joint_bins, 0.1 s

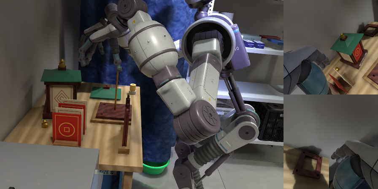R joints 85 12 -38 109 23 -115 45, 751 10 1045, -1 0 -100, 100 0 -1, 119, tips 21 -14 152, 30 130 154, 6 130 155. L joints 12 65 58 134 80 -100 22, 454 505 1119, 0 0 -100, -100 0 0, 119, tips 21 14 152, 30 -130 154, 6 -130 154. Torso joints 405. Base. Camera 13 1476 1410, 25 -90 -35, -95 -30 10

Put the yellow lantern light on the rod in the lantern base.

128 128 128 127 128 129 128 255 128 128 128 128 128 128 128 128 128 128 129 127 127 128 129 128 255 128 128 128 128 128 128 128 128 128 128 114 128 128
